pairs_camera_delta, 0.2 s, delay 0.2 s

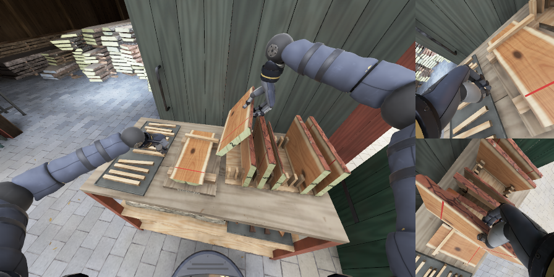R 172 -121 571, -61 48 64, 77 54 34, 18, tips 15 26 124, 22 60 125, 5 59 126, -13 57 122, -28 53 109. L -220 64 684, 0 71 70, -21 69 -69, 0, tips 15 -44 124, 23 -52 125, 6 -50 125, -9 -40 63, -21 -40 56. Base. Head 0 45. Camera 1497, 0 -71 -71

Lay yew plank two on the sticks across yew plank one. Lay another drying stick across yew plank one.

R: position x=+1 y=-1 z=-3 rotation rx=+0.2 ry=-0.4 rz=+0.4 grip=-15 thumb thumb_x=+3 thumb_y=+51 thumb_z=-28 index index_x=-3 index_y=-29 index_z=-15 middle middle_x=+0 middle_y=-17 middle_z=-9 ring ring_x=+1 ring_y=-6 ring_z=-2 little little_x=+2 little_y=-2 little_z=-1 | L: position x=-21 y=-2 z=+15 rotation rx=+0.0 ry=-0.3 rz=-0.3 grip=+7 thumb thumb_x=+0 thumb_y=+12 thumb_z=+1 index index_x=+1 index_y=-10 index_z=+1 middle middle_x=+1 middle_y=-11 middle_z=+1 ring ring_x=-1 ring_y=+0 ring_z=+1 little little_x=+0 little_y=+0 little_z=+1 | base forward=+0 left=+0 turn_left=+0.0
